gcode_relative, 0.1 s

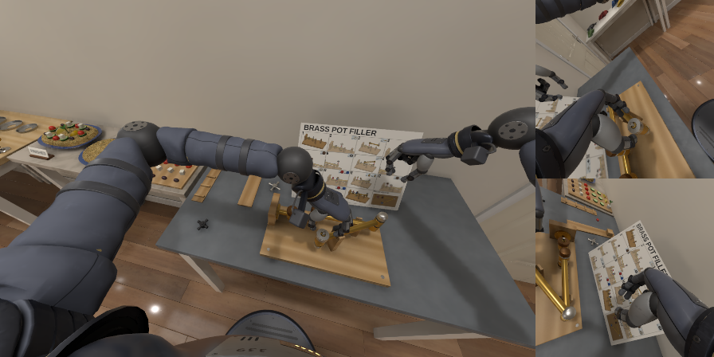R 540 -301 242, 0 0 -100, 70 71 0, 22, tips 15 29 124, 23 66 126, 7 65 125, -10 40 66, -22 39 60. L 371 -101 178, 0 0 -100, 1 100 0, 43, tips 15 -17 124, 23 -75 125, 6 -75 125, -10 -40 66, -21 -39 60. Base. Camera 129 12 611, 67 11 -73, 16 -99 0

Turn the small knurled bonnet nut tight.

T2 G91 G1 X0.0 Y0.0 Z0.0 A0.0 B0.0 C0.0 S41.8
T2 M100 (thumb) 0.0 -0.9 0.0
T2 M100 (index) 1.0 -0.7 0.0
